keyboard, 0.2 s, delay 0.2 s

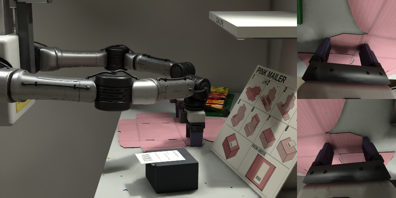R 147 486 1553, -1 100 7, 7 7 -100, 75. L 127 486 1823, 0 100 -6, 8 -6 -100, 75. Base. Camera 502, 0 22 98, 100 0 0

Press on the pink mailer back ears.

R> r11 w3 x1 L> r12 s4 x1
